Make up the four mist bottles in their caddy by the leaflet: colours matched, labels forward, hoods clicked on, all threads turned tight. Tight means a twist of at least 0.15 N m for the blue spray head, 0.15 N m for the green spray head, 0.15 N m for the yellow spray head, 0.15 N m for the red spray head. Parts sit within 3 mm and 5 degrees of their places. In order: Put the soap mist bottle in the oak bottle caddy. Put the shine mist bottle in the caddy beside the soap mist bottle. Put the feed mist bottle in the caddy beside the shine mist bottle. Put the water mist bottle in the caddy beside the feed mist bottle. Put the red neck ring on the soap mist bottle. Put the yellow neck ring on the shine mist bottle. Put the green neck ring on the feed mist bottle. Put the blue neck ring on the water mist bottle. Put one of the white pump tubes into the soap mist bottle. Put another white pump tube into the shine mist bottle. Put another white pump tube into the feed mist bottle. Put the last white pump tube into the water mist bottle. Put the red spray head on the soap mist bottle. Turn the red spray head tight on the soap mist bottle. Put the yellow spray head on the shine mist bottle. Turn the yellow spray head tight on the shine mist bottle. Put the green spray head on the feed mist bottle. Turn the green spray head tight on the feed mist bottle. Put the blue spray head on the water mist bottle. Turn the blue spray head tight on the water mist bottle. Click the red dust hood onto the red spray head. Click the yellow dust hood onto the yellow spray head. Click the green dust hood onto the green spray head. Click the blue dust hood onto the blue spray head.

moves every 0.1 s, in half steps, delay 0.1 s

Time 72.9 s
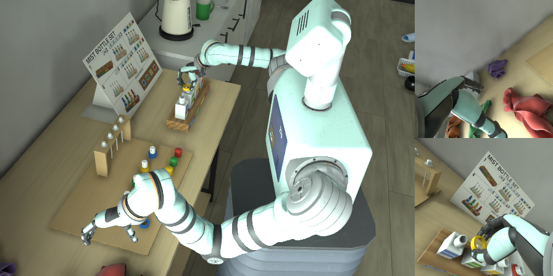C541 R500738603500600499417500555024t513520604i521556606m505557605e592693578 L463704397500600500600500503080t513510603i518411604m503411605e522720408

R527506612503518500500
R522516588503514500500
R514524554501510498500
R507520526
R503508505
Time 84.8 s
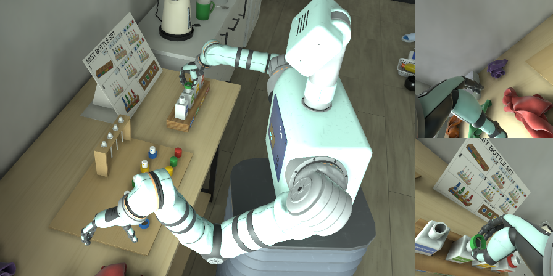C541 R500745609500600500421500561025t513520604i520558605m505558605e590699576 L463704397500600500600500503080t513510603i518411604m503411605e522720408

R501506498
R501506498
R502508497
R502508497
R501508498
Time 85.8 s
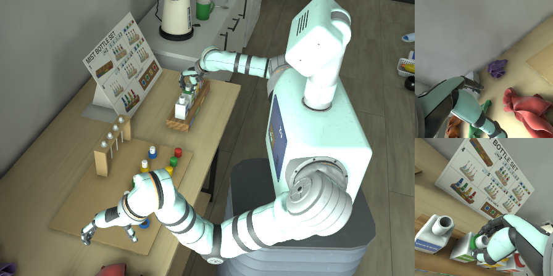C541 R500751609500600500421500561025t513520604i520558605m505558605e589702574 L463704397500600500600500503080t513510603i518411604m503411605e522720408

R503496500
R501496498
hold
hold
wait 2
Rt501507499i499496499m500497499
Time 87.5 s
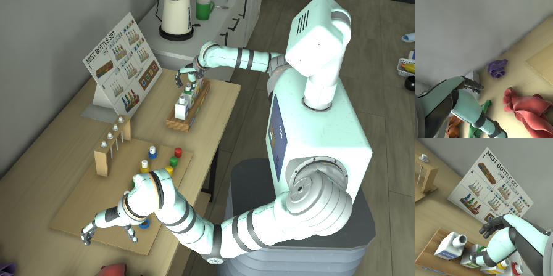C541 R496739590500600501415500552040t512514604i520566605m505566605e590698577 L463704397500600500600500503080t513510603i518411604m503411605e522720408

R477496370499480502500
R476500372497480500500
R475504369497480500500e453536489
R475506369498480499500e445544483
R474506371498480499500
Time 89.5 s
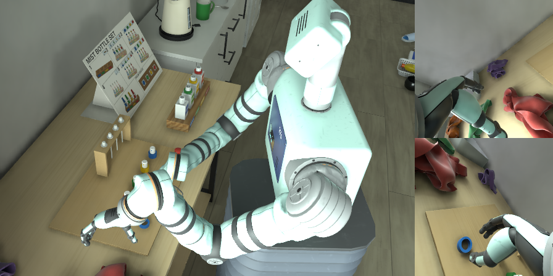C541 R471767465500600501401501486040t512513604i520566605m505566605e536730530 L463704396500600500600500503080t513510603i518411604m503411605e522720408

hold
R500500503
hold
R501500498
R502510494
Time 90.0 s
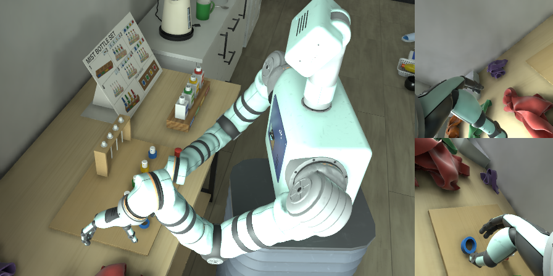C541 R471768465500600500401500485041t512513604i520566605m505566605e536730530 L463704396500600500600500503080t513510603i518411604m503411605e522720408

R503522490
R503526492
R502524497
R503512500
R502502501
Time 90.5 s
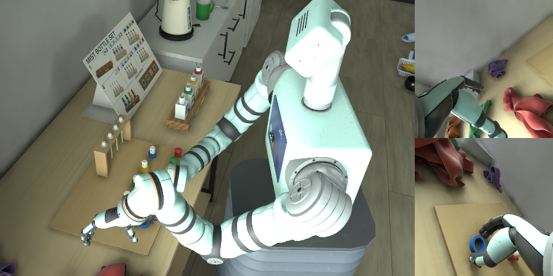C541 R472775463500600500401500485041t512513604i520566605m505566605e536730529 L463704396500600500600500503080t513510603i518411604m503411605e522720408

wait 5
R502498501
hold
R502498501
hold
hold
Rt501505500i500495500m500496500
hold
Rm500496500
Rt500504500i500495500m500496500
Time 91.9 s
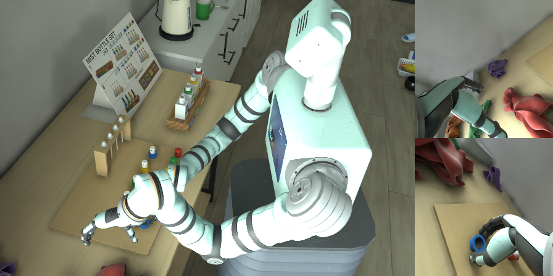C541 R471775463500600500401500485035t513516604i520563605m505562605e536730529 L463704396500600500600500503080t513510603i518411604m503411605e522720408

Rt500504500i500495500m500496500
Ri500495500m500496500
Rt500504500i499494500m500496500
Rt500499500i499494500m500501500
Ri499493500m500501500
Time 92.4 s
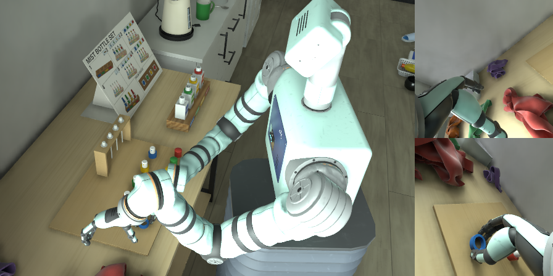C541 R471775463500600500401500486028t513519605i520560606m505558605e536730529 L463704396500600500600500503080t513510603i518411604m503411605e522720408

Rt500501500i500497499m500499500
Rt500508499i499495499m500496500
Rt501514497i499494498m500494498
Rt501516496i499492498m500493498
Rt501514497i499491498
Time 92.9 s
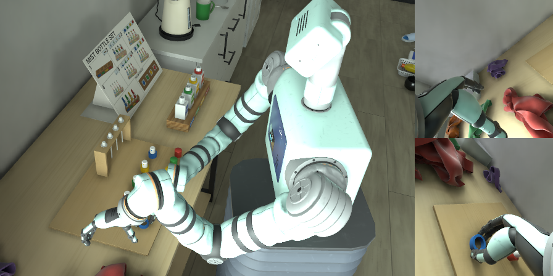C541 R471775463500600500401500486025t513520604i520559606m505557605e536730529 L463704396500600500600500503080t513510603i518411604m503411605e522720408

R502486504500502500500i499490497
R503464512500504500500e498498509
R506444535500508500500t501509498i499493498m500497499e504496524
R507434569500512500500t502510498m500497499
R507432595502516501500t502512498i499493499m500496499
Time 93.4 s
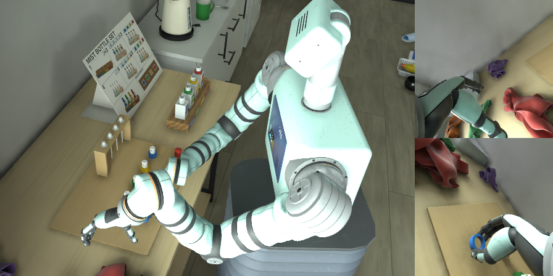C541 R472766469500600499400500490024t512520604i521558605m505556605e538730535 L462704396500600500600500503080t513510603i518411604m503411605e522720409

R510436607502518501500t502513497i498492499
R511442613501520498500t502514496i498491498m500495498e532484563
R511446615501520498500
R510450617501518498500
R509454619501518498500
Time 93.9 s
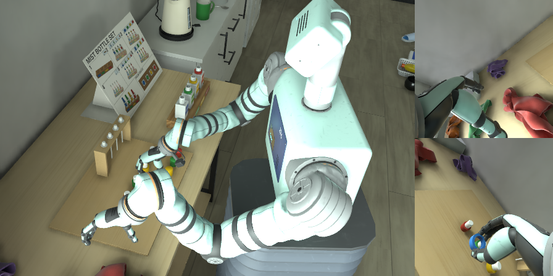C541 R474750499500600499400500507024t512520604i520558606m505556605e548725552 L463704396500600500600500503080t513510603i518411604m503411605e522720408

R510458617503518500500
R512460621502520501500e541454568
R512468618502518501500e543452562
R511478613501516498500e545456550
R508490590501514498500e537468534
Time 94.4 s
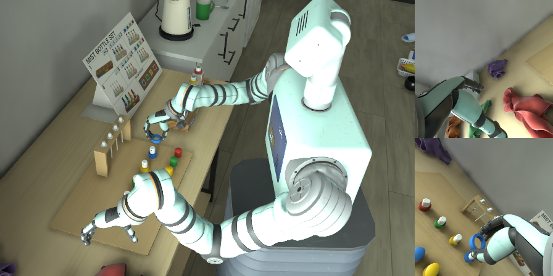C541 R476741532500600499403500523024t512520604i520558606m505556605e560713569 L463704397500600500600500503080t513510603i518411604m503411605e522720408

R506506558502512501500e528484517
R504512531e516496505
Rt503512497i499492498m500497499
R503498500t503510498i499493498
hold
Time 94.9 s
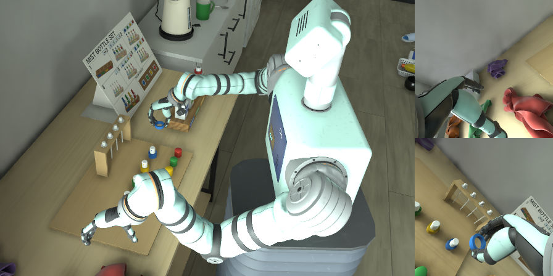C541 R477742544500600500405500530024t513520604i520558606m505556605e565711571 L463704397500600500600500503080t513510603i518411604m503411605e522720409

Rt501510498
Rm500498499
hold
R502496497
hold
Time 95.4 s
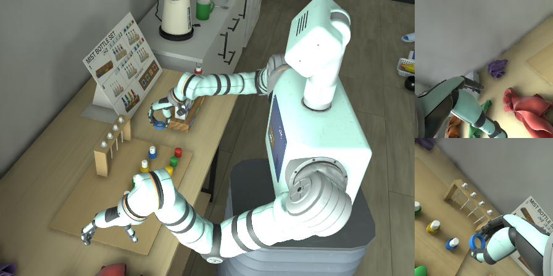C541 R477742544500600500405500530025t513520604i520558605m505556604e565711571 L463704397500600500600500503080t513510603i518411604m503411605e522720409

R502496497
R502496497
hold
B500499500
B497493500
B492481500
B488468500
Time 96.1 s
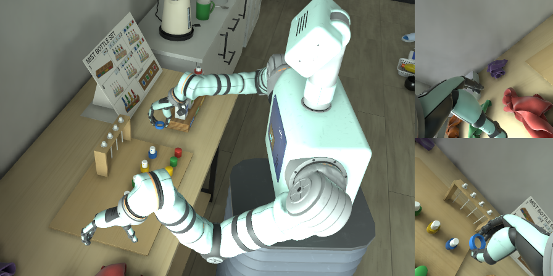C541 R478742545500600500405500530025t513520604i520558605m505556604e566711575 L463704397501600500600499503080t513510603i518411604m503411605e523720413

B484458500
B480450499
B478446499
B478445500
B480448500
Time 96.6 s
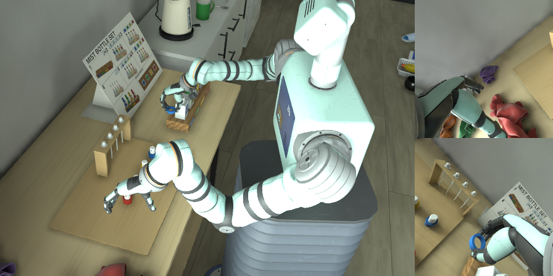C541 R488742573500600500405500530025t513520604i520558605m505556604e577711603 L473703426500600500600500502080t513510603i518411604m503411605e533720440

B483455500
B487466500
B491478500
B496490500
hold
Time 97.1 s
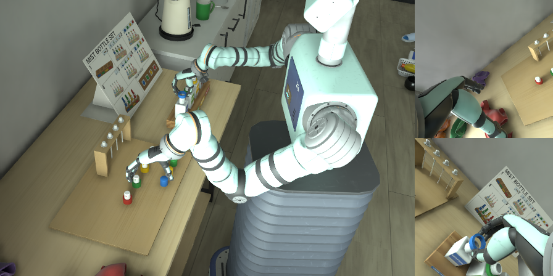C541 R495742592500600499405500530025t513520604i520558605m505556604e582712619 L480703445500600499600500502080t513510603i518411604m503411605e539721456

hold
hold
hold
hold
hold
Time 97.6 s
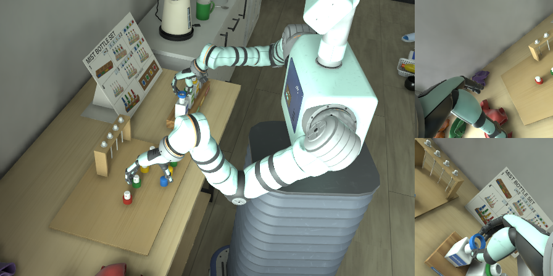C541 R495742591500600500405500530025t513520604i520558605m505556604e582711619 L480704444500600500600500502080t513510603i518411604m503411605e539720456

hold
hold
hold
R501502498
R502506501
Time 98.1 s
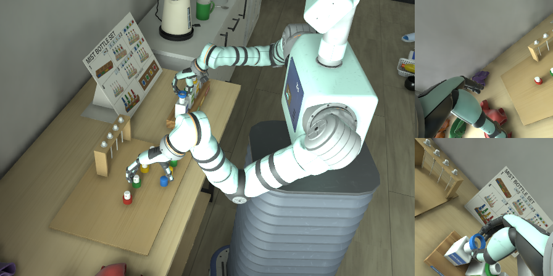C541 R495742591500600500405500530025t513520604i520558605m505556604e582712619 L480704444500600500600500502080t513510603i518411604m503411605e539720456

R502508501
R501508498
R502508497
R502508497
R501508498
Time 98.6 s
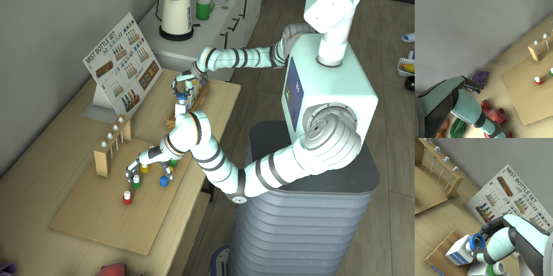C541 R495745591500600500405500530025t513520604i520558605m505556604e583713618 L480704444500600500600500502080t513510603i518411604m503411605e539720456

R501506498
R502506497
R503508500
R503508500
R502508497
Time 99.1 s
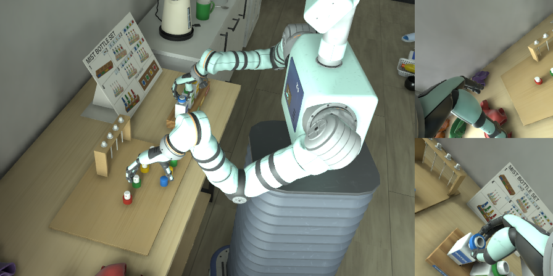C541 R495748592500600500405500530025t513520604i520558605m505556604e584713617 L480704444500600500600500502080t513510603i518411604m503411605e539720456

R501508498
R501508498
R502504497
R502500497
Rt502512498m500497500
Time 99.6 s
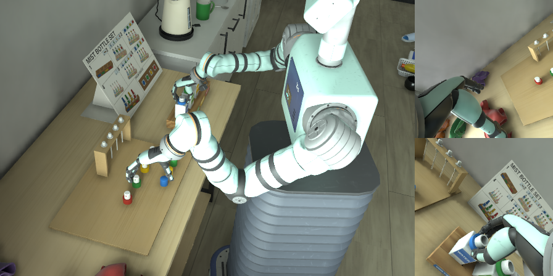C541 R495751591499600500405499530025t513520604i520558605m505556604e584714616 L480704444500600500600500502080t513510603i518411604m503411605e539720456

Rt502513497
R501500498t502514496i499491498m500496499
Rt501508498i500495499m500498499
R501498498t500501500i500499500m500500499
R501496498t500499500i500501500m500501500
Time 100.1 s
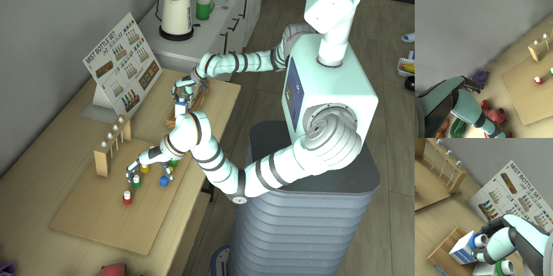C541 R495751591499600500405499530025t513520604i521558605m505557605e584714616 L480704444500600500600500502080t513510603i518411604m503411605e539720456

Rt500498500i499502500m500502500
R502484497t500498500i500502500m500503500
R504464498t500497500i500503500m500503500
R492446491500498500500t500494500i500506500m500507500
R470436477500496500500t500495500
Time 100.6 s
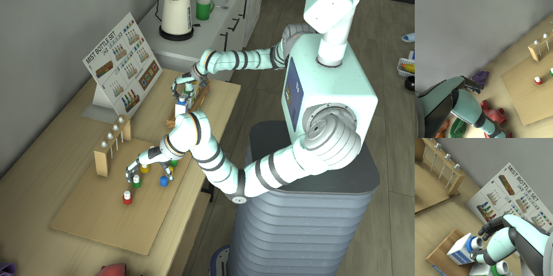C541 R494744591499600500404500530033t512516604i520562606m505561605e582712618 L480704444500600500600500502080t513510603i518411604m503411605e539720456

R444440459500492500500m500505500
R419452442500490500500
R405464431500490500500
R400474427500488500500
R400482427502488501500
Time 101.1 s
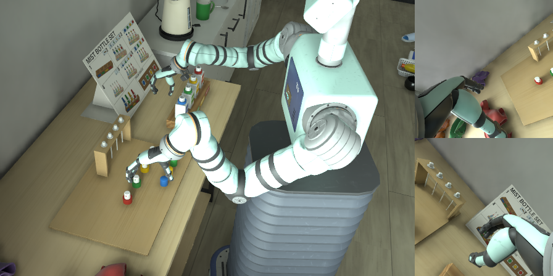C541 R471733575501600500402501521041t512512604i520566606m505566605e553712609 L479704444500600500600500502080t513510603i518411604m503411605e539720456

R400490427502488501500
R403500427499490502500
R407512430499490502500
R426522445500490503500
R456528466
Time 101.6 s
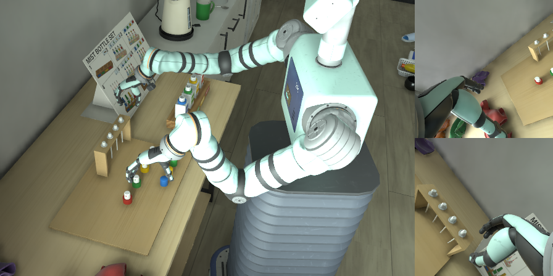C541 R445735557502600500401502511041t512512604i520566606m505566605e531708591 L480704444500600500600500502080t513510603i518411604m503411605e539720456

R480526484499496504500
hold
R503502500
hold
hold
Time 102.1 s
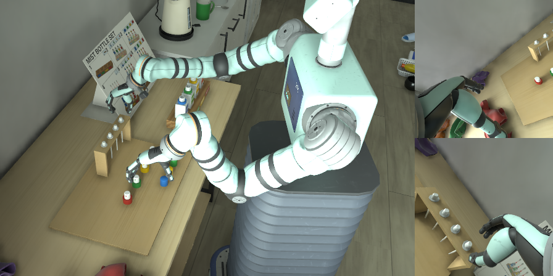C541 R442739555500600500400500509041t512512604i520566606m505566605e529708589 L480704444500600500600500502080t513510603i518411604m503411605e539720456

hold
hold
R502498501
hold
hold
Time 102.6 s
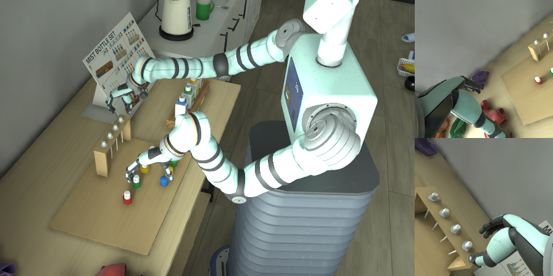C541 R442739555500600500400500509041t512512604i520566606m505566605e530708589 L480704444500600500600500502080t513510603i518411604m503411605e539720456

hold
R502510491t500506500i500494500m500496500
R501522486m500490500
R501526488i500494500m500496501
R502524494t500505500i500494500m500496500
R502512497500500500500t500504500m500497500
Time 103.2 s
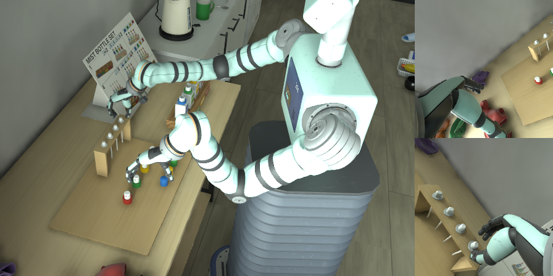C541 R442745553500600500400500509029t513518604i520560606m505559605e530710587 L480704444500600500600500502080t513510603i518411604m503411605e539720456

Rt500504500
Ri500498500m500498500
Rt501507499i499496499m500496499
R503498500t500504500i500497500m500497500
Rt500504500i500494500m500495500
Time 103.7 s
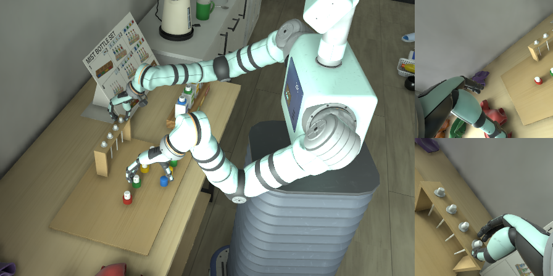C541 R442746553500600500400500509018t513524604i520554605m505555605e530710587 L480704444500600500600500502080t513510603i518411604m503411605e539720456

Rt499503500
Rt500504500i500494500m500496500
Rt500504500i500494500m500495500
Rt500504500i500494500
Rt500501500i500497500m500495500
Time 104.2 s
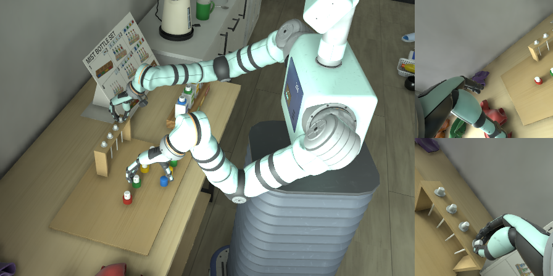C541 R442746553500600500400500509007t513528604i520548606m505549605e530710587 L480704444500600500600500502080t513510603i518411604m503411605e539720456

Rt500499500i500500499m500497500
Rt501506498i499496498m500498499
Rt501512497i498494498m500497498
R501492498t501512496
R501470498t501510497
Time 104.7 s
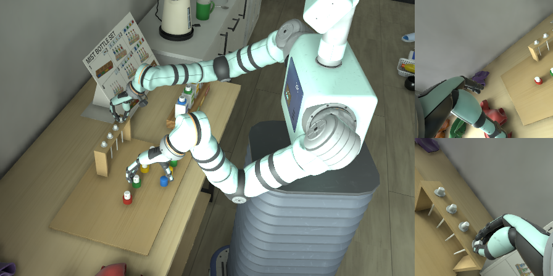C541 R442746553500600500400500509004t513529604i520546606m505547605e530710587 L480704444500600500600500502080t513510603i518411604m503411605e539720456

R503442500i499493498
R504412498m499496498
R504392498t501509497
R504392501t501511496i498493497m500495497
R507402508501502498500t501512496m500494497
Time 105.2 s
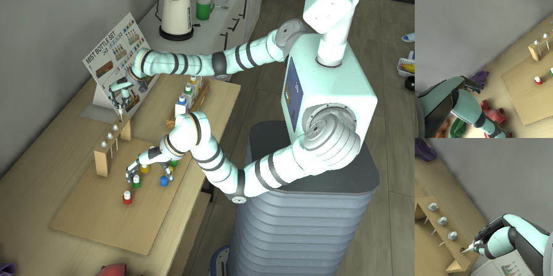C541 R442726553500600500400500509003t513530604i521545606m505547605e526704588 L480704444500600500600500502080t513510603i518411604m503411605e539720456

R524424534501508498500t502512496
R546446564500512500500e520490549
R559462584500512500500
R563474595500514500500
R566480597501514498500
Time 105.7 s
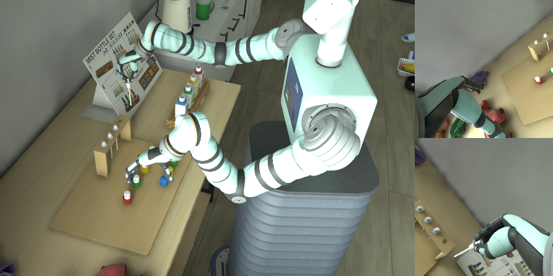C541 R452710568499600500402499518003t513531604i521545606m505547605e532702601 L480704444500600500600500502080t513510603i518411604m503411605e539720457

R566484597500514497500
R566486594500514497500
R566488594501516498500
R566492597501516498500e574496548
R566494597501514498500e575498541
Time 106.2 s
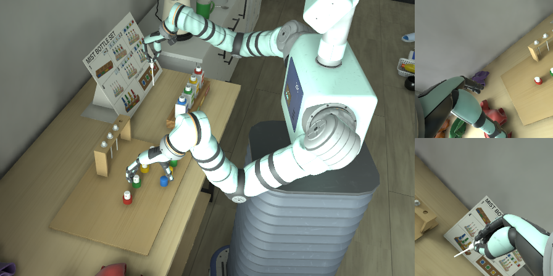C541 R470706595499600500405499531003t513531604i521545606m505547605e552700618 L480704444500600500600500502080t513510603i518411604m503411605e539720457

R567494596501514498500e577496535
R567496596501514498500e576498529
R567498596501514498500e572500521
R566502597501516498500e569506513
R565504596501516498500e563508506
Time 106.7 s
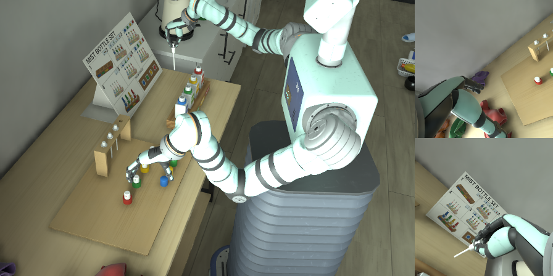C541 R487706622499600500410500543003t513531604i521545606m505547605e572701625 L480704444500600500600500502080t513510603i518411604m503411605e539720457

R566508594501514498500e560510501
R565514592501514498500e552514495
R560520585501514498500e543518490
R542526560501512498500
R524530531
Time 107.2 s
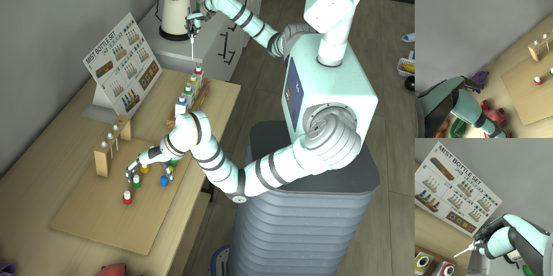C541 R503710647500600499416500554003t513531604i521545606m505547605e585705623 L480704444500600500600500502080t513510603i518411604m503411605e539720456

R511520511503504500500
R506504502t501510497
Rt501508498i498495498m500496498
hold
hold
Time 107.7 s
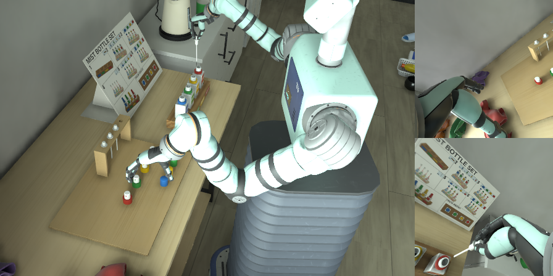C541 R505714650500600500417500556003t512530604i520545606m505547605e587707622 L480704444500600500600500502080t513510603i518411604m503411605e539720456

R501496498
hold
hold
R501494498
hold
R502496497
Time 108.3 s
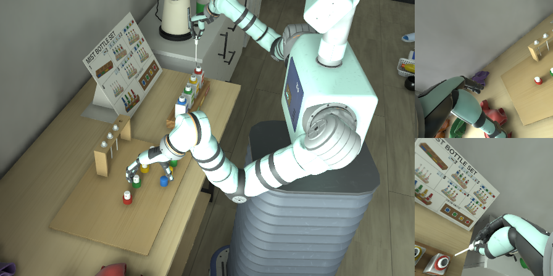C541 R505714650500600500417500556003t512530604i520545606m505547605e587706622 L480704444500600500600500502080t513510603i518411604m503411605e539720456

hold
R505498494
R510498490499500502500
R515500487499500504500
R518502484499500504500
R518504484499500504500
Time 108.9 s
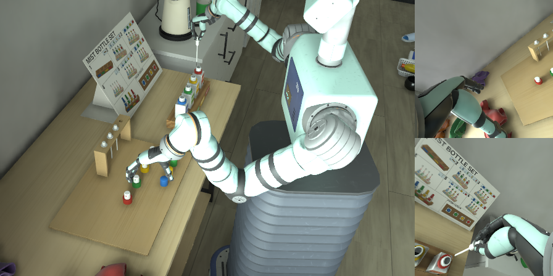C541 R507715648498600500417498556003t512530604i520545606m505547605e590708621 L480704444500600500600500502080t513510603i518411604m503411605e539720456

R514506485
R509510489
R506514492
R505520497
R504530498
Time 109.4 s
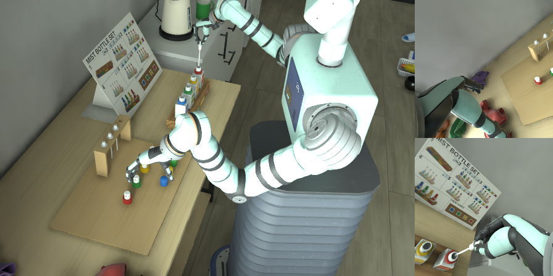C541 R509718645497600500417497556003t512530604i520545606m505547605e593712618 L480704444500600500600500502080t513510603i518411604m503411605e539720456

R501542498
R501552498e505534468
R502556497
R502552497
R501542498502500501500
